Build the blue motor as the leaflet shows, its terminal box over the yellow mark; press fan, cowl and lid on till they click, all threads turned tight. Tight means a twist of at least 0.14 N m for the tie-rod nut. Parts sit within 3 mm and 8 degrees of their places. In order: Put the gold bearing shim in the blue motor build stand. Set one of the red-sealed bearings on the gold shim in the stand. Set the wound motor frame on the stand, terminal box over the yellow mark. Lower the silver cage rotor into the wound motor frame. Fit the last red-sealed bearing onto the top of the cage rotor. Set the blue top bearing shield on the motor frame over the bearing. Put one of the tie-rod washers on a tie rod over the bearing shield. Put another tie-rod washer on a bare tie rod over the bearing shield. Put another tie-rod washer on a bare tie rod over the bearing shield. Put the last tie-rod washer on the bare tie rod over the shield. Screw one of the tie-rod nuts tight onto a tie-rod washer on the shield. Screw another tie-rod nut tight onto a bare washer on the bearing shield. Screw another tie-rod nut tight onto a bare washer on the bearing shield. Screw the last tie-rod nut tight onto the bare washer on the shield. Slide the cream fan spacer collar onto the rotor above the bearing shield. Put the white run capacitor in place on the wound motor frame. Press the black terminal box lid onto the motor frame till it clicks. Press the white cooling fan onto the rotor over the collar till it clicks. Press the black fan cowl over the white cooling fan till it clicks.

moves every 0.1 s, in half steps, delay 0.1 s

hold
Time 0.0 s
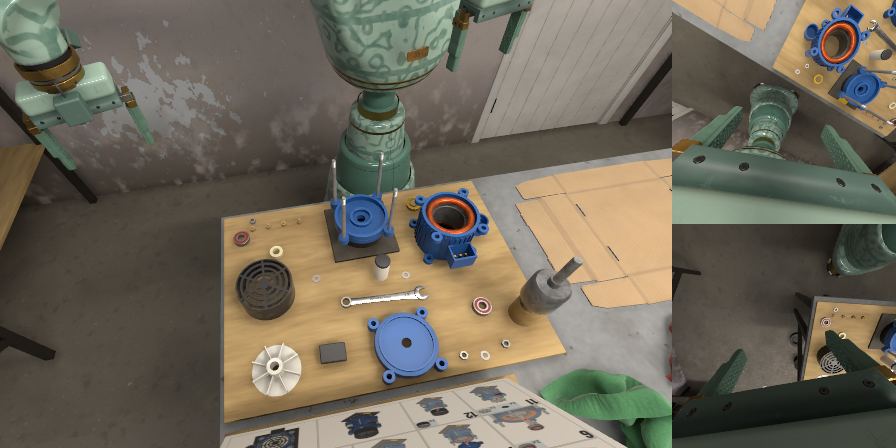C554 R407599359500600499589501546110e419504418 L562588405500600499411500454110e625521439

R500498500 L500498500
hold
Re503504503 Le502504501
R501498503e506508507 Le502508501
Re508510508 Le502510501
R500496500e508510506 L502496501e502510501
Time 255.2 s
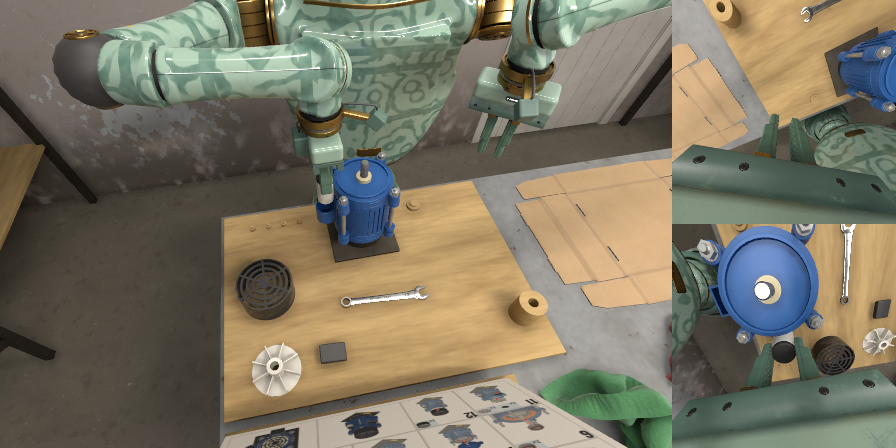C554 R493621360500600499520499402029e421565360 L564608367500600499411501546016e632547394

hold
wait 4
R499516502
R498530504502500501500
R499528502
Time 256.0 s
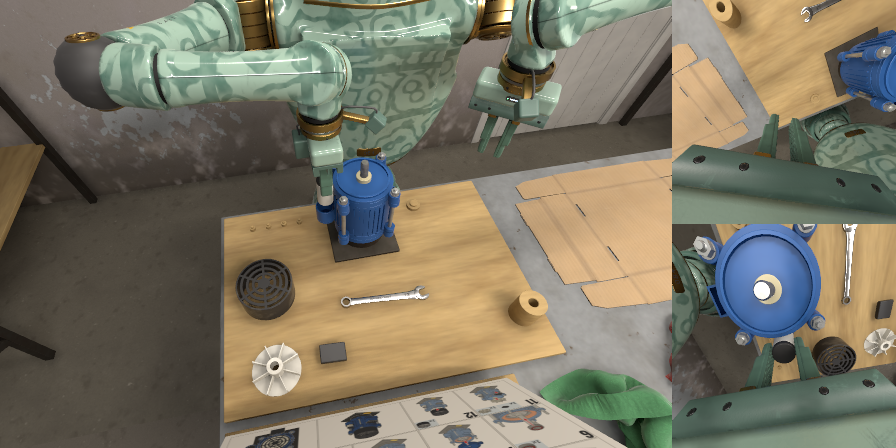C554 R493624360500600500520500402029e421567360 L564608367500600499411501546016e632547394

R500520500
R499520502
R499524502
R499528502
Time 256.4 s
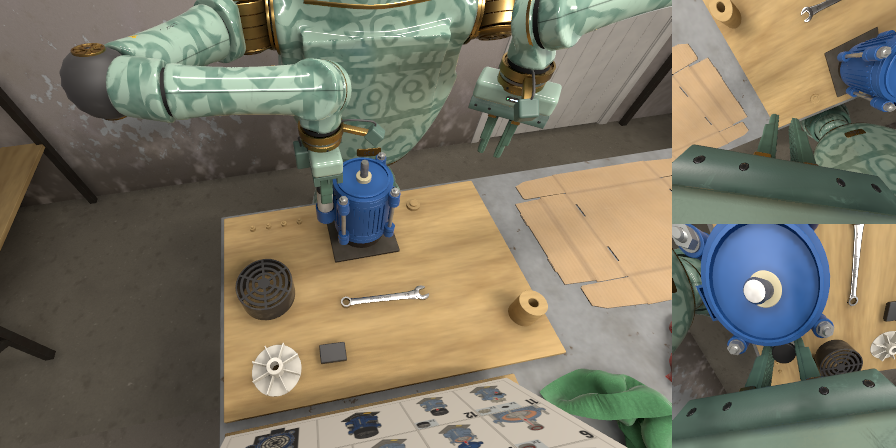C554 R493630360500600500520500402029e421570359 L564608367500600499411501546016e632547394

R500530500
R500524500
R501514503
R501506503
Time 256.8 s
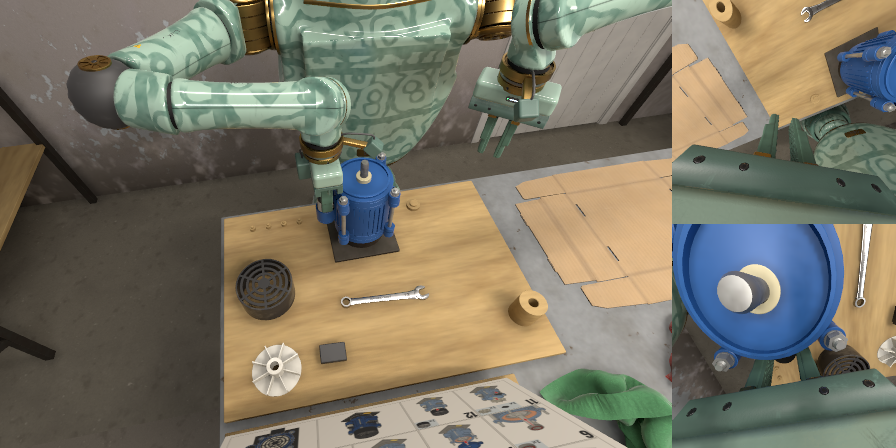C554 R493634360500600500519500402029e421572359 L564608367500600499411501546016e632547394

hold
hold
R500504500500500500510
R500504500500500500508
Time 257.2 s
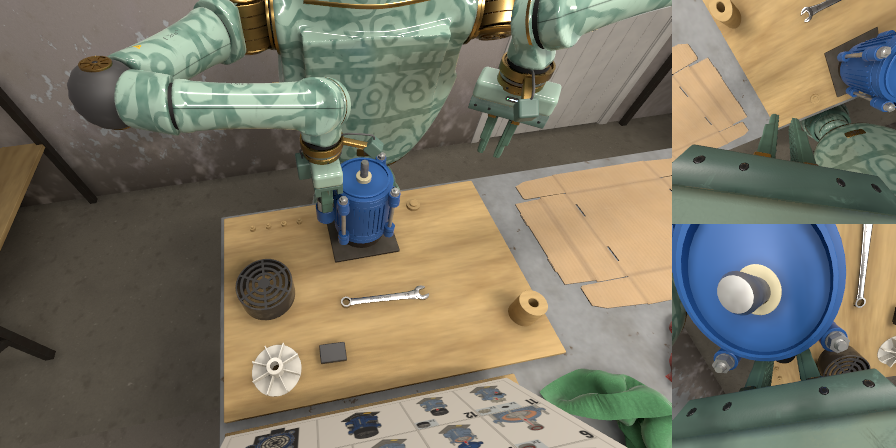C554 R493635360500600500519500402039e421573359 L564608367500600499411501546016e632547394

hold
R499498502
hold
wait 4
R500470500
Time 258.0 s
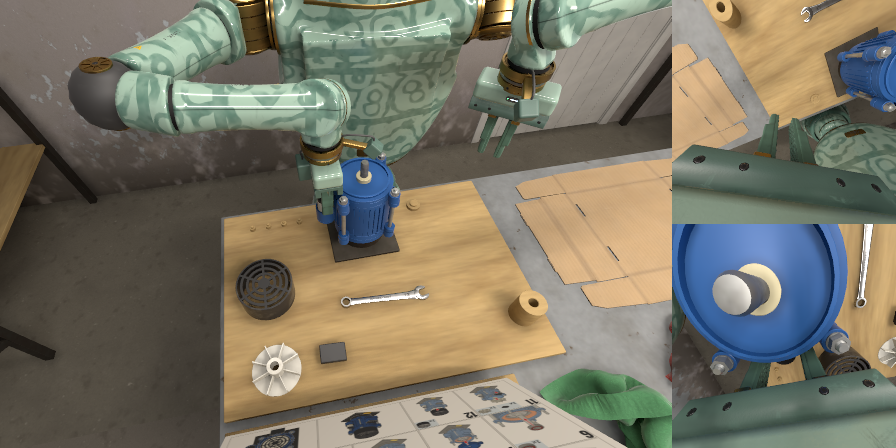C554 R493635360500600500519500402037e421573359 L564608367500600499411501546016e632547394

R500438500
R500408500
R500392500
R502390496500504500500
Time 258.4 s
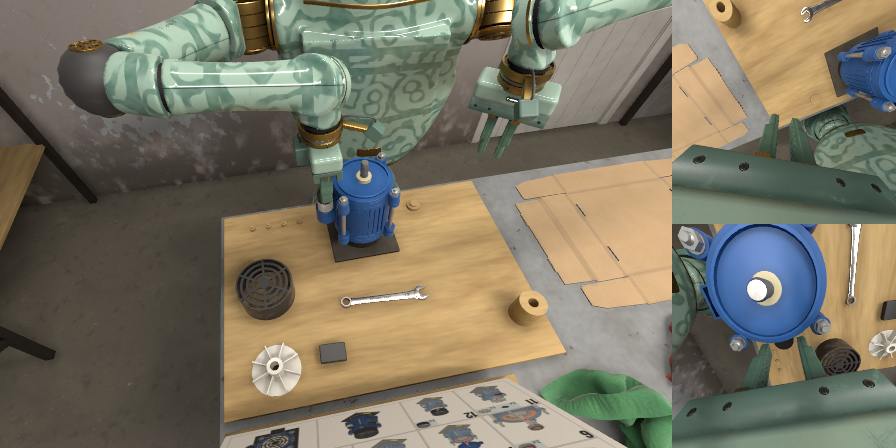C554 R493620360500600499519499402037e420562361 L564608367500600499411501546016e632547394

R501404487500512500500
R502444460500530500500
R504488430500550500507
R505530411500564500500
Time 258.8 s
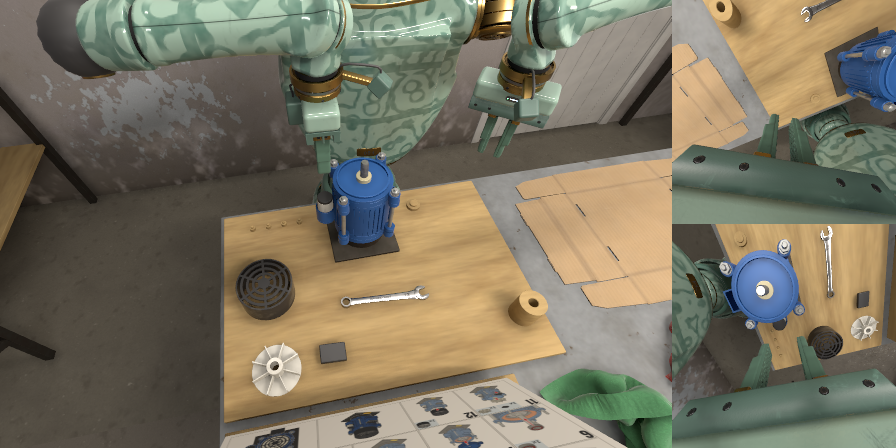C554 R493604351500600500497500400042e422556362 L564608367500600499411501546016e632547394

R507558403500572500500
R507574403499572502500
R505580406497570501507
R505584411497568501500
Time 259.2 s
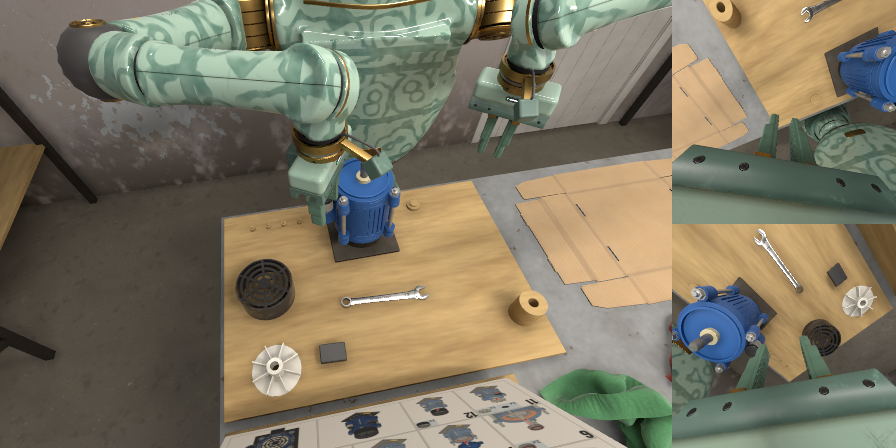C554 R494616333500600501453500412051e427565357 L564608367500600499411501546016e632547394

R505586411498566499500
R505588411496564498500
R505590413496564500507
R505590417497562501500
